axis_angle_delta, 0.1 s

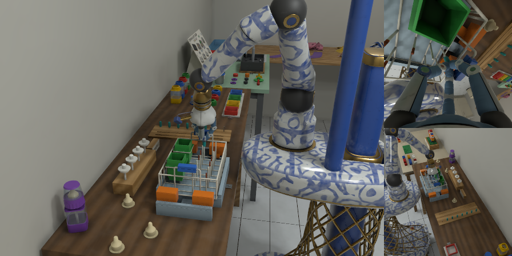R 365 50 129, 2 -32 -95, 4 -95 32, 0, tips 0 -3 145, 8 5 147, -5 7 148. Base. Camera 122 1182 686, 22 -88 -41, -97 -24 -1

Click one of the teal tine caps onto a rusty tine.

position: 0.0 -0.5 -0.5; rotation: -0.83 0.51 -0.25 0.6; thumb: 0.0 0.1 0.0; index: -0.6 -0.3 -0.4; middle: 0.6 -0.7 -0.5
base: 0.0 0.0 0.0
